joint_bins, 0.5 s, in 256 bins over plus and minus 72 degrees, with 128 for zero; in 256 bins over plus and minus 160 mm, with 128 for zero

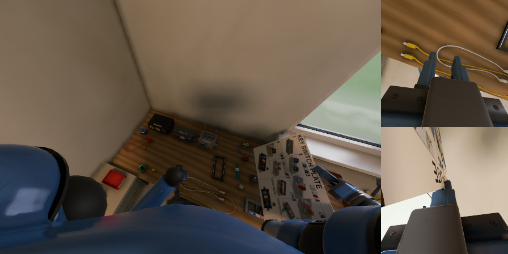R joints 76 9 112 71 -106 150, 365 -522 370, 87 29 -41, -6 87 49, 2. L joints -37 -26 131 -12 -89 35, 311 100 177, 34 0 -94, 0 -100 0, 30. Torso joints 818. Base. Camera 103 11 934, 58 9 -81, 15 -99 0

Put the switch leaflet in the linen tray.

138 149 101 123 130 122 0 128 128 128 128 128 128 82 128 128 128 128
